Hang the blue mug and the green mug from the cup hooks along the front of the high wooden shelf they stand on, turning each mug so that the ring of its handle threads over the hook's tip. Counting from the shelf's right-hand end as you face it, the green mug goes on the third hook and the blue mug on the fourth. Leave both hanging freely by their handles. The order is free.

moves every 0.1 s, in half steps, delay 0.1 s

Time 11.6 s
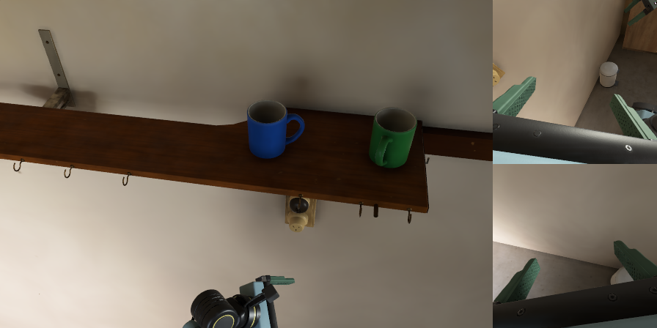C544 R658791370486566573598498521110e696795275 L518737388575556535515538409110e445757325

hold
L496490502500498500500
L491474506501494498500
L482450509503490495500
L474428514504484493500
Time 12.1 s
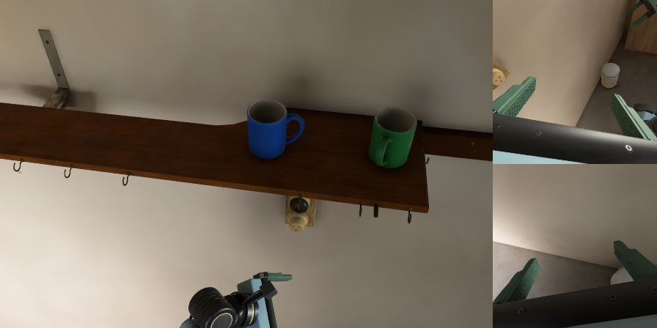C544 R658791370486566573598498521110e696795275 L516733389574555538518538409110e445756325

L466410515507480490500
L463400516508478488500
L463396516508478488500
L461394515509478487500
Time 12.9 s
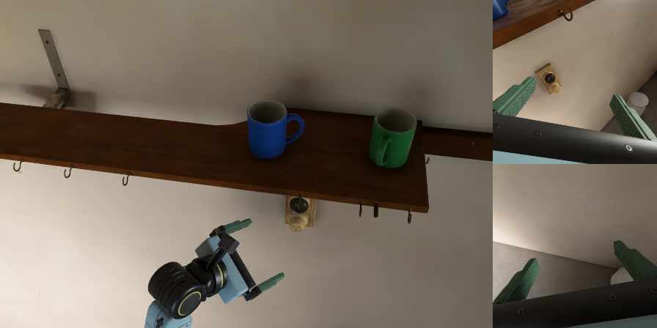C544 R658791370486566574598498521110e696795275 L500690396565536566553541425110e452741337

L470396538509478480500
L474402553507476478500
L486412568504476476500
L498424581501478474500
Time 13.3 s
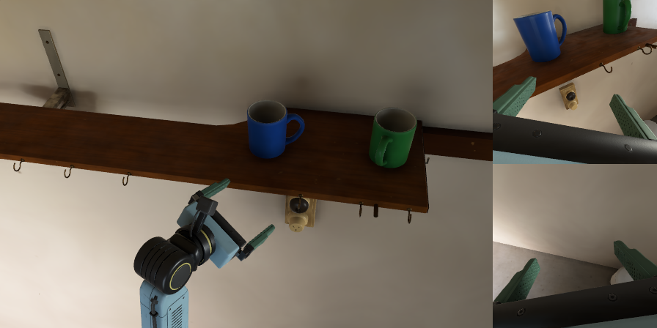C544 R658791370486566574598498521110e696795275 L493668405558523578570534438110e460729345

L510442586499476473500
L516462581495476472500
L517478564492476473500
L518486548492478476500e543492526
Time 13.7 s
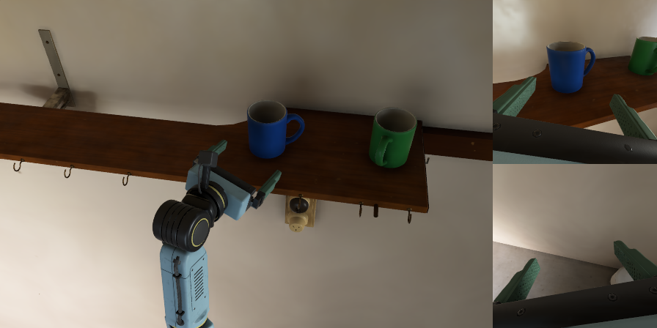C544 R658791370486566573598498521110e696795275 L495657423548516586585515450110e471719351

L515488532495484479500e559502537
L512496522496488485500e564506538
L506502516497492491500e544506525
Le519504511
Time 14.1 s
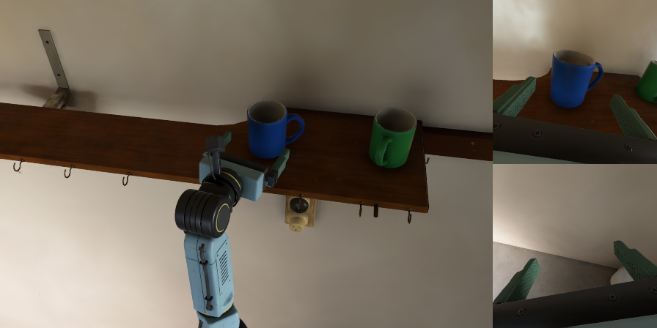C544 R658792370486566573598498521110e696795275 L498655429540514591591501459110e483718357

hold
hold
L501502503
L505504513
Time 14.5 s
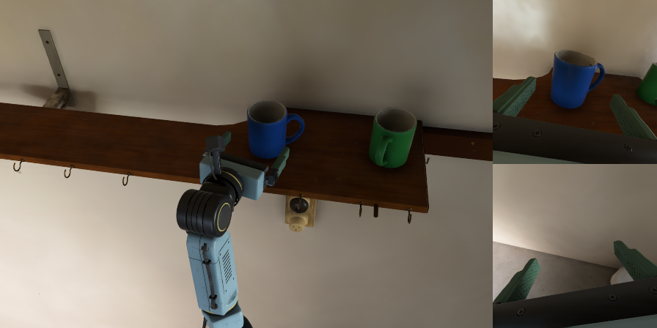C544 R658791370486566574598498521110e696795275 L498655430539514591592500460110e485718359

L509506526
L513508538
L518510546
L520512549
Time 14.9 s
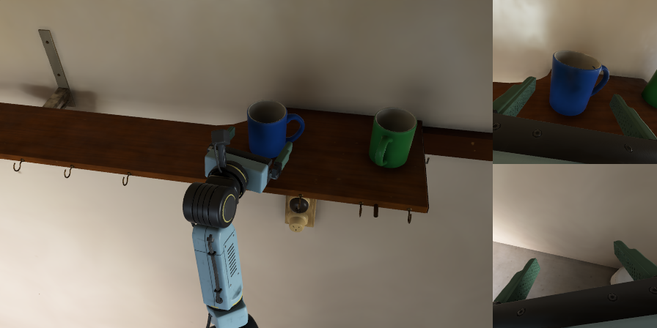C544 R658791370486566573598498521110e696795275 L500657436540514591592500460110e487718360

L518512548
L514508541
L510506528
L505504513
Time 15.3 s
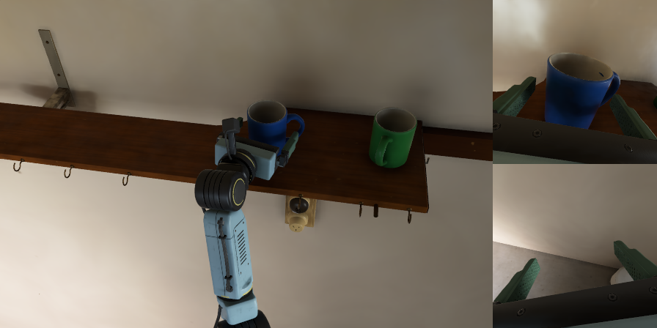C544 R658791370486566573598498521110e696795275 L504659446540514591592500460110e492716361

hold
L499500502
L499500502500500500460
L500500500500500500460
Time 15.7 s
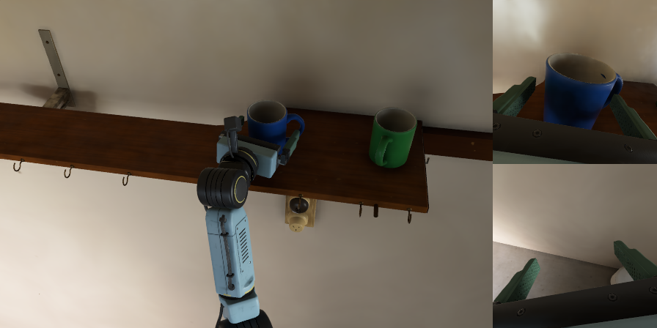C544 R658791370486566573598498521110e696795275 L504659447540514591592500460110e493716361

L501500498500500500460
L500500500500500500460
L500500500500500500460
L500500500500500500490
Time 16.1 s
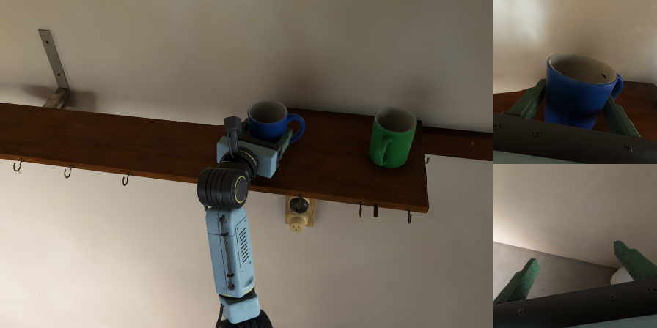C544 R658791370486566573598498521110e696795275 L504659447540514591592500460078e493716361

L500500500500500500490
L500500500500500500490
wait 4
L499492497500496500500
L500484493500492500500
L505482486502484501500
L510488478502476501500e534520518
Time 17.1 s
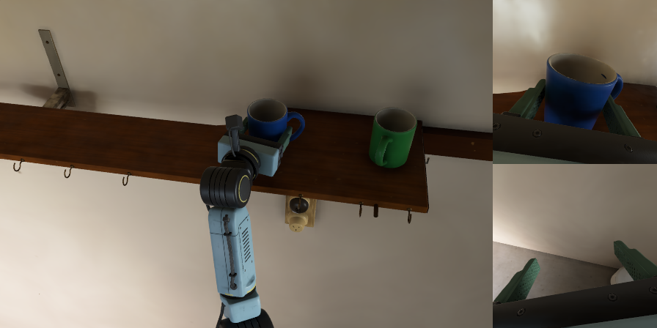C544 R658791370486566573598498521110e696795275 L504658447535514592593500464078e493715360

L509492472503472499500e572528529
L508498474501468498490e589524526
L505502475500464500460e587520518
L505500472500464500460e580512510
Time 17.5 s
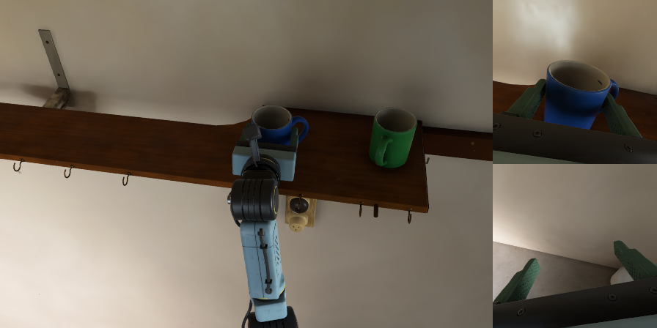C544 R658791370486566573598498521110e696795275 L505657441513513598599500487080e505719365

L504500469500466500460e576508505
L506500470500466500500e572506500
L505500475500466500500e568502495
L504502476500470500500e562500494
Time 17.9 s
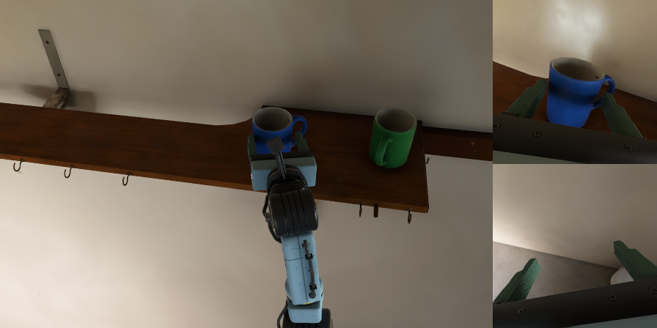C544 R658791370486566573598498521110e696795274 L506657435487513598599500513081e522722367

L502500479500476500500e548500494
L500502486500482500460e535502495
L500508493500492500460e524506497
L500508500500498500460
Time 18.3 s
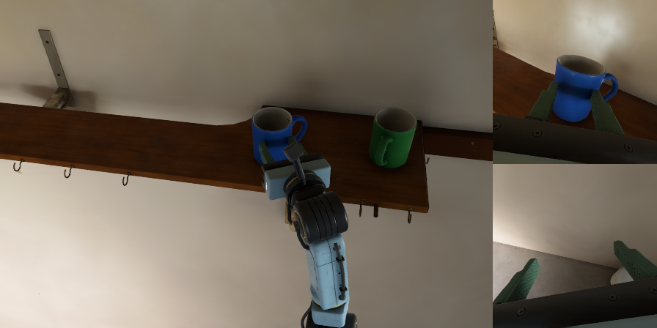C544 R658791370486566574598498521110e696795274 L507657431472513595596500528041e533722365

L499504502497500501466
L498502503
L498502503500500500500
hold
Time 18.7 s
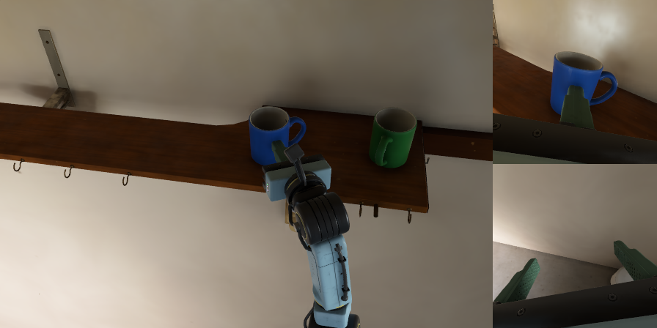C544 R658791370486566573598498521110e696795274 L507658431472514595596500528000e534722365

hold
L498500499500506500540
L496498495500512500540e507494497
L494496491500518500540e514488493
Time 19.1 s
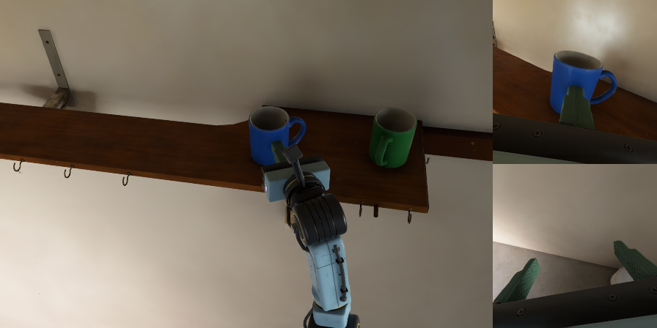C544 R658791370486566573598498521110e696795275 L506658431475514596597500526006e534723365

L492496490500526500540e514482490
L490500493500532500540e503480492
L487500498499534502540e487476494
L485502504497534501540
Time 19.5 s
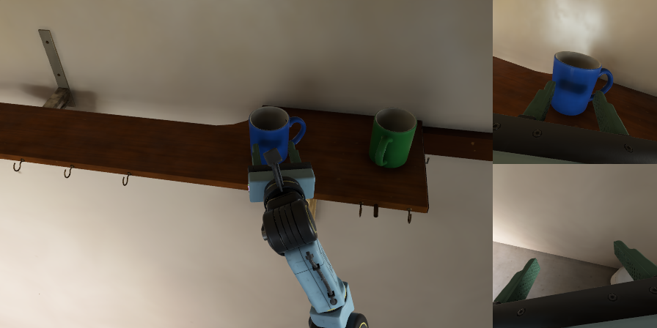C544 R658791370486566573598498521110e696795274 L505658429495513599600500505064e536719363

L487500505498534499539
L490500508500534500500
L489502512499536502500
L491502513499536502500
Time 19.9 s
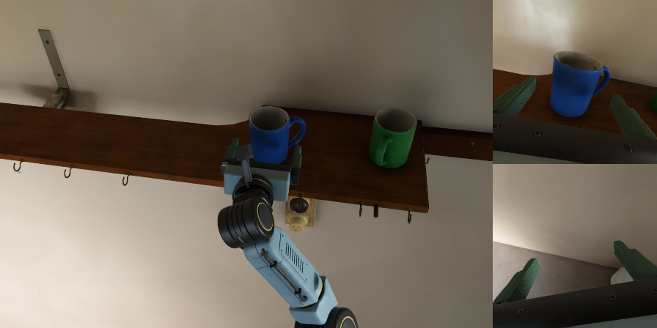C544 R658791370486566573598498521110e696795275 L503658431522514597598500478110e529714363

L489502512498534499500
L494502513498534499500
L495502514500534500500
L497502515500534500500
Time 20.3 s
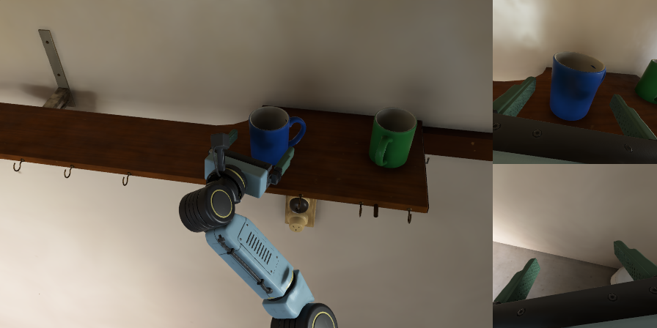C544 R658791370486566573598498521110e696795275 L501658434547514587588500452110e519707361

L502502516500530500500
L512504522500520500500
L525508531500512500500
L528508533
